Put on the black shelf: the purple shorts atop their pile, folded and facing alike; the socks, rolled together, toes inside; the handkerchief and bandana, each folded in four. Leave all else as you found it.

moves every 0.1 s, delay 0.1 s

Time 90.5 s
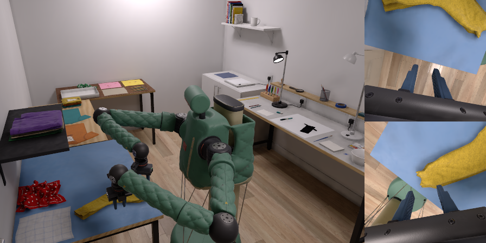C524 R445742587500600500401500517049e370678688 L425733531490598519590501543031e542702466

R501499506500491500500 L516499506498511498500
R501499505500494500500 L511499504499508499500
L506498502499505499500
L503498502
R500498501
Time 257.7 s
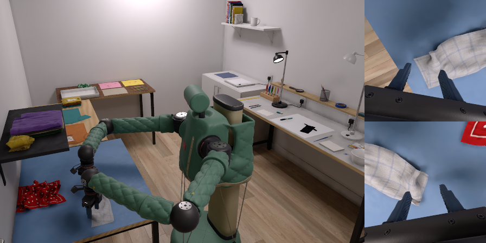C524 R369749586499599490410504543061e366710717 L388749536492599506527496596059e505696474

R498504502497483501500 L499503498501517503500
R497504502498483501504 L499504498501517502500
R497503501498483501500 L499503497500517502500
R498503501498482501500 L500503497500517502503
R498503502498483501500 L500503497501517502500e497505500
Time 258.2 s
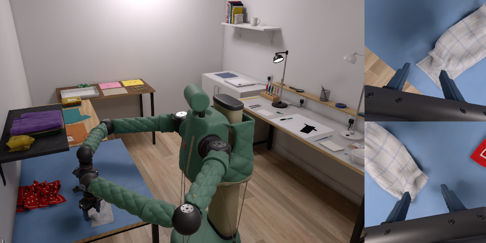C524 R367752586502599485401503512065e367712720 L388751534490599511556496583063e507699473

R498503502497483501503 L499503497501517502500
R499503502497483501500 L499503498501517503500
R499503501498483501500 L499503498501517503503
R498503501498483501500e500504498 L500503497501517502500
R498503501498483501500 L500503497500516502500e494504502
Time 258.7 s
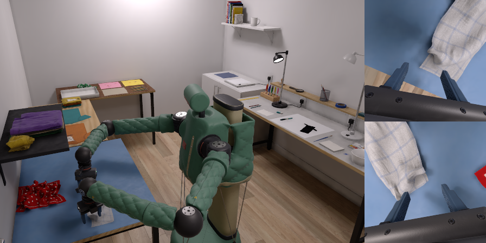C524 R366754587505598482402502479068e367715722 L387754532490598516580498560069e509701473

R498502502498486501500 L500502499500513502500
R499501502498491500503 L499500500500510501500
R500499502499495500500 L500499500
R500499501 L501499501500502500500
L501498501
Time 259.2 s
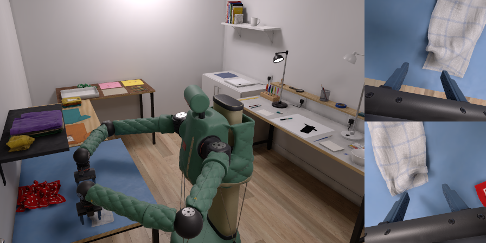C524 R365756587509598481409500458071e367716723 L387756531492598519591499542069e508702473

hold
hold
hold
R501499501499500499488 L500499502501500501490
R500501501497500499464 L500501504503500502466
R500502500496500499500 L499502506504500502500
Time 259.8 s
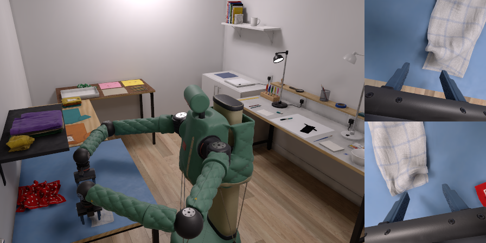C524 R365756587509598480409500458067e367716723 L387756531491598520591500541054e509702473

R500503500495500498460 L499503507505500502468
R500503500494500497477 L499503507506499502500
R499504500494500497484 L499503507506499503486
R500502500495500498500 L499501506504500502500
R501501500497500499500 L500501505503500502500
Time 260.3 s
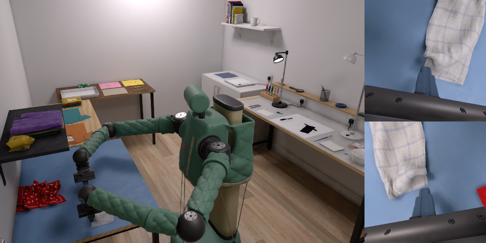C524 R365758586513595471409500458000e368721727 L386758534487595529591500542000e511706472

R501500499 L499500505
R502500497499500500500 L499500505
R503500496 L498500507
R503501495e499500489 L497500509
R504501493 L497500510
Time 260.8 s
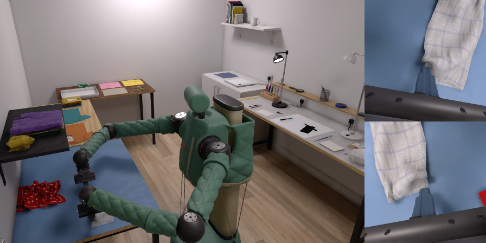C524 R366759584514594469409500458000e369723727 L385759537486594531591500542000e510708472

R504500493 L497501510
R505501493 L497501509
R504501493 L497501509
R504501493 L497501509
R504501493 L497502509
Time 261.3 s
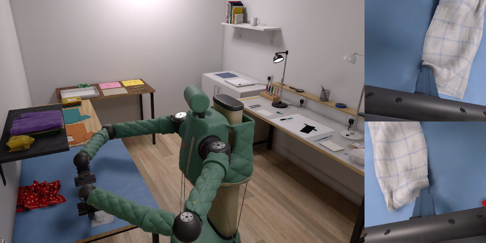C524 R367761580514594469409500458000e368723723 L383761541486594531591500542000e507708474

R505502493 L497502509
R505502493 L497502509
R504503493 L497502509
R503503494 L497502509e488502505
R503502496 L498502507
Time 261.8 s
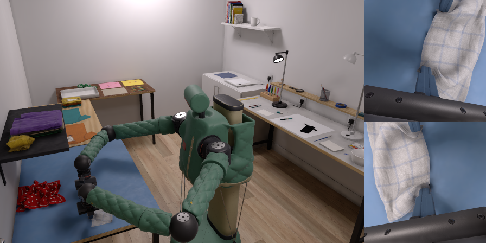C524 R369763576514594469409500458000e368724719 L381763546486594531591500542000e504709475

R502501497 L499501505
hold
R501499500
hold
hold
R501499501503500501500 L500499502497500499500
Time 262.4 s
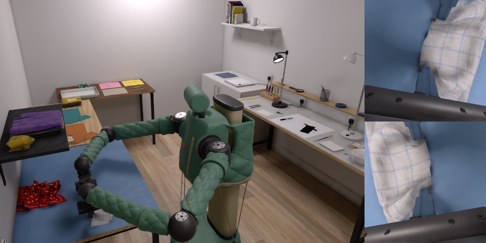C524 R370764574514594469409500458000e368725717 L380764547486594531591500542000e502709475

R501499501506500502500 L500499502494500497500
R500499500509500504500 L500499502491500496500
R500499500511500505500 L499499501489500495500
R502500500512500506500 L500499502487500494500
R501499500512500506500 L500500502487500494500
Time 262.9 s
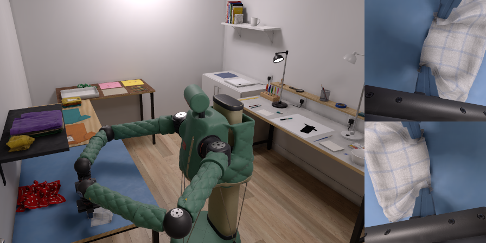C524 R370764574509598481409500458000e367720710 L380764547491598520591500542000e497706478

R500499500510500505500 L500499502490500496500
R500498500507500503500 L500499502493500497500e482493509
R501499501504500502500e500495489 L500498501496500498500
L500498501498500499500
hold
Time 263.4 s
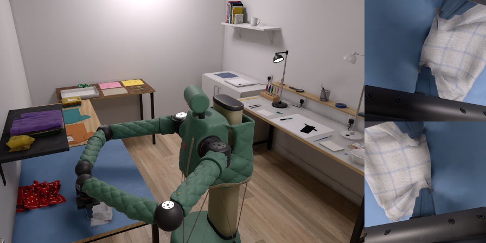C524 R370765574501600497409500458000e367714702 L380764548499600504591500542000e489700481

hold
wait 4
R501500501
L500500501
R500500501
L501499501
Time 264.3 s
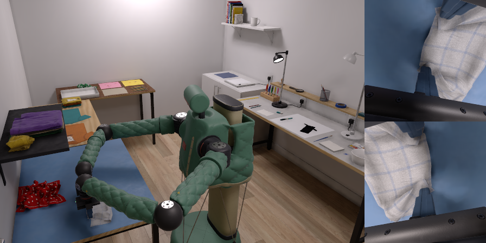C524 R370765574501600497409500458000e367714702 L380765548499600503591500542000e489700481

R500500502 L501499500
R499500504 L502499497
R498500506 L504499494
R497500508 L505499493
R497500509 L505500491
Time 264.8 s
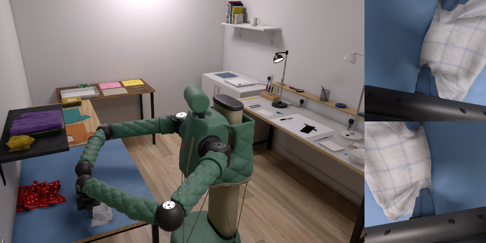C524 R369765575501600497409500458000e367714703 L381765546499600503591500542000e490700481

R497500510 L505499491
R497500509 L505499491
R497500510 L505499491
R498500508 L504499494
L502499497
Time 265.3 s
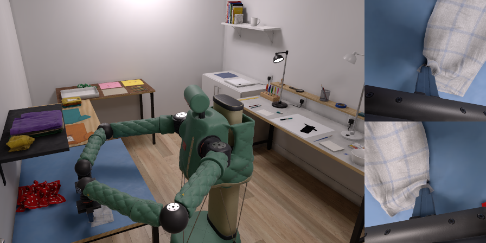C524 R367765579501600497409500458000e367714707 L383765540499600503591500542000e494701479

hold
hold
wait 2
R500500503 L501499500
R500500505 L503499497
R499499507 L504499495
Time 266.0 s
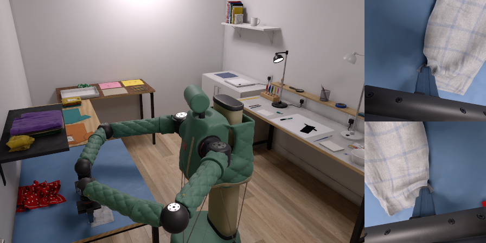C524 R367765580501600497409500458000e367714708 L383765540499600503591500542000e495701478

R499500508 L505499495
R499500508 L504499495
R498500508 L504499495
R498500508 L504500495
R499499508 L505499494
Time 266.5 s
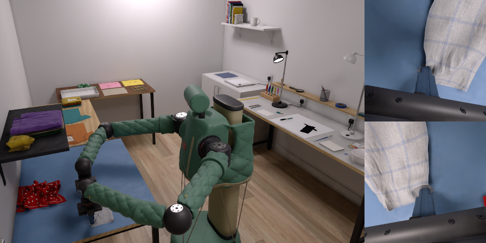C524 R366765583501600497409500458000e367714711 L385765536499600503591500542000e498701477

R499499507 L505499494
R499500506 L504500495
R500500506 L503499497
R499499506 L503499498
L502499499
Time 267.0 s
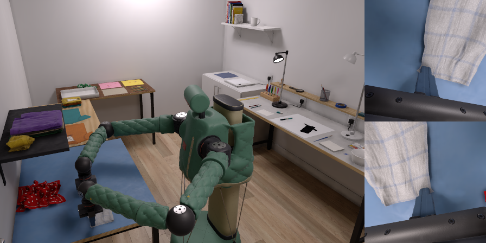C524 R365765586501600497409500458000e367714714 L387765533499600503591500542000e501702476

hold
hold
R501490501 L501491501
R501482502500501500510 L501483501500500500510
R501477502498502499508 L501476502500496501507
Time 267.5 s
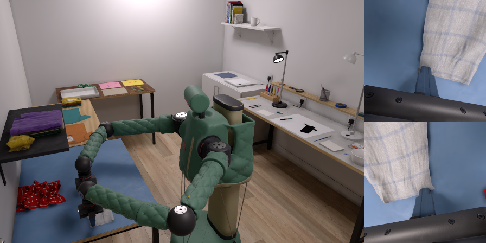C524 R365764587501600497409500458000e367714715 L388764533499600503591499542000e502701475

R500477504497504499512 L501475503500490501509
R500480507496505499500 L501477505500487501500e495493502
R500483509495505498512 L501481506500486500503e495492503
R499486513495505498500e501501515 L501483507501485500500
R499490516496506499506e502504518 L502486509501485500508
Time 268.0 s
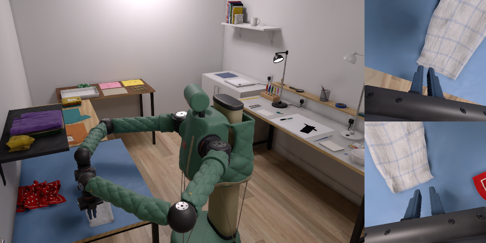C524 R365753589503600491406499465018e367711720 L388752534497600503582501557010e502696475

R499487516495506499500e502500518 L501484510500486501500
R500492518495505498506e503505521 L502489510500486501505
R498491520496505498500 L502490510501486500500
R499490520496505499507 L501488511501486501504
R499493519495505499500 L502492512500486501500
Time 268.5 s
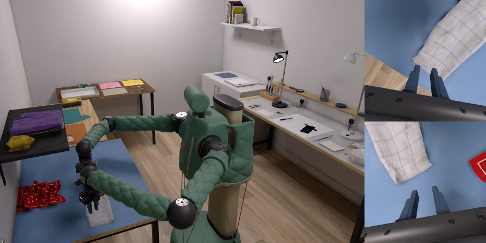C524 R364748598504598482403500475030e368711733 L388746539495600504564500577023e502693476

R499493518495506499507 L501491512500485500505
R499493517496506499500 L501492511501485500500
R499493516496505499509 L501493511501486500504
R499493515497505499500 L502494511500486500500
R499493515497506500509 L502494511500486500503
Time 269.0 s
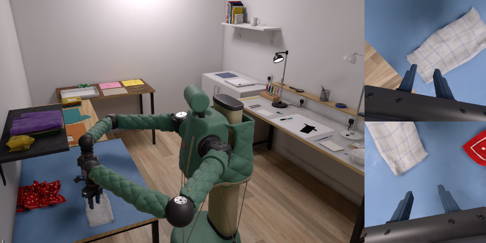C524 R363745607504596474401500485053e371712746 L389743545494600503540500591036e500691476

R499492514497506500500 L503495511500485500500
R499492514497506500508 L503495511500485500504
R500493514497505500500 L502495512500486500500
R499494514497505500509 L502495512500486500504e490496505
R499494514497506500500 L502495513500485500500
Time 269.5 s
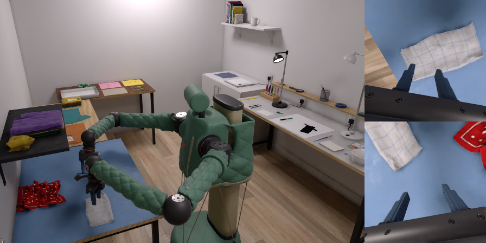C524 R362742615501595468400499496070e374712756 L390740550493600501514500599043e497690478

R500494514497506500509e506500516 L503495513500486500504
R500494514497506500500 L503495514500486500500
R500494514497506500509 L503496513500485500503
R500496513497506500500 L502497513500486500500
R499496513497505500509 L502497514500486500504
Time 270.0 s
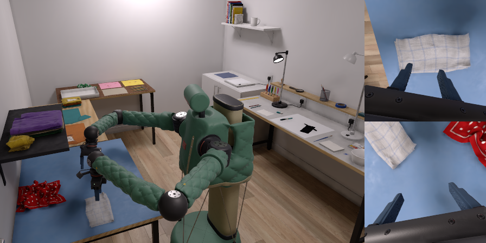C524 R361739623497593463400500507097e378712766 L391739558493600499486500599054e493687480

R500496513498505500500 L502497514500486500500
R500496513498506500504 L503498514500486500500
R500496510498505500500 L503498512500489501500
R500497508498503500500 L502498508500492501500
L502498504500496500500
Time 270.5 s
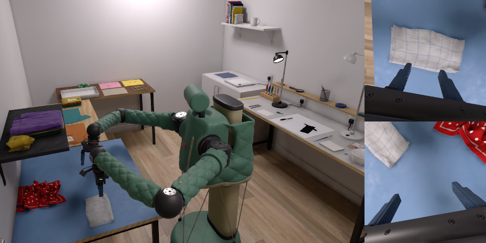C524 R360738629493591459401500517110e382712774 L391738565493600497462500593058e489686482

L501499501500498500503
hold
hold
hold
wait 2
L502499499
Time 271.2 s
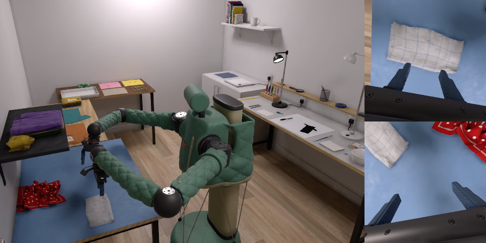C524 R360738630493591459402501518110e383712775 L391738566493600497458500591061e488686483

R502498498 L502499498
L502499498
hold
hold
hold
L498504498501500499500
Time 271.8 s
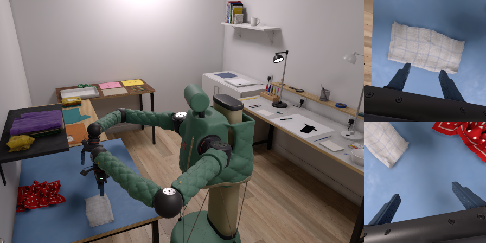C524 R361738630493591459402501518110e382712775 L391738565493600497458500591061e489686482

L495511497
L492519495501500498500e490510505
L491524495501501497500e491511504
Re498500496 L492527495501500497500
L494527496501500498500
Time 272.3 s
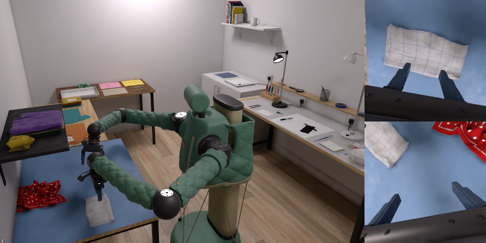C524 R361738630493591459402501518110e382712775 L388746564497600498459500591061e486689483

L496528497501500498500
L499528498
L500523499
L500516499
L501508500
